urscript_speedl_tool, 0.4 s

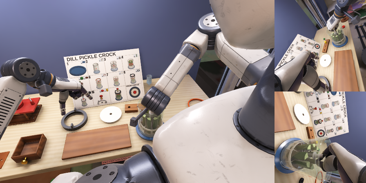R 80 491 475, 48 84 25, -49 2 87, 0, tips 15 42 124, 17 52 125, 7 45 63, -10 43 56, -22 42 51. L -245 403 423, 0 100 1, -70 0 -71, 71, tips 16 12 123, 15 -105 124, 6 -44 74, -10 -40 66, -21 -39 60. Base. Camera 621, -1 63 78, 100 2 0

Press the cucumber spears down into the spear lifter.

speedl(in_tool([0.008, 0.002, -0.005, -0.07, -0.10, -0.11]), a=5) # right
rq_move(255) # right
set_thumb([0.000, 0.000, 0.000]) # right
set_index([0.000, 0.000, 0.000]) # right
set_middle([0.000, 0.000, 0.000]) # right
set_ring([0.000, 0.000, 0.000]) # right
set_little([0.000, 0.000, 0.000]) # right
speedl(in_tool([0.000, 0.000, 0.000, 0.00, 0.00, 0.00]), a=5) # left
rq_move(66) # left
set_thumb([0.000, 0.000, 0.000]) # left
set_index([0.000, 0.000, 0.000]) # left
set_middle([0.000, 0.000, 0.000]) # left
set_ring([0.000, 0.000, 0.000]) # left
set_little([0.000, 0.000, 0.000]) # left
set_base([0.000, 0.000, 0.000])
